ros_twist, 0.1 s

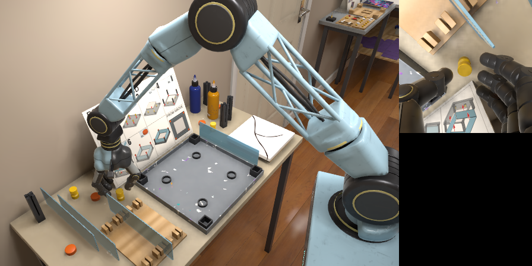R 776 -2 66, 3 2 -100, 91 42 3, 39, tips 0 -32 176, 30 30 178, 0 30 178, -30 31 178. Base. Camera 251 622 897, 27 -73 -62, -94 -35 0

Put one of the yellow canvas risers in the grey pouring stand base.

twist: {linear: {x: -0.002, y: 0.004, z: -0.047}, angular: {x: 0.00, y: 0.00, z: 0.00}}
gripper: {position: 0.039}
thumb: {thumb_x: 0.000, thumb_y: 0.000, thumb_z: 0.000}
index: {index_x: 0.000, index_y: 0.000, index_z: 0.000}
middle: {middle_x: 0.000, middle_y: 0.000, middle_z: 0.000}
ring: {ring_x: 0.000, ring_y: 0.000, ring_z: 0.000}
cmd_vel: {linear: {x: 0.000, y: 0.000}, angular: {z: 0.00}}
